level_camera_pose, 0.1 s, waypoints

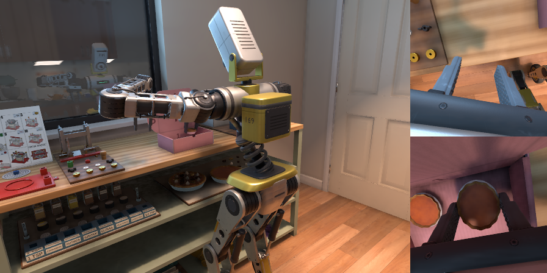R -98 380 1530, -18 95 25, 81 0 59, 59. L -290 278 1197, -16 96 22, 97 11 20, 51. Base. Camera 453, -1 27 96, 100 4 0
R476595633482595525581500559059 L427570549484596522597511520051 B500500500

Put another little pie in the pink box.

R475605633482595525581500559058 L428570549484596522597511521051
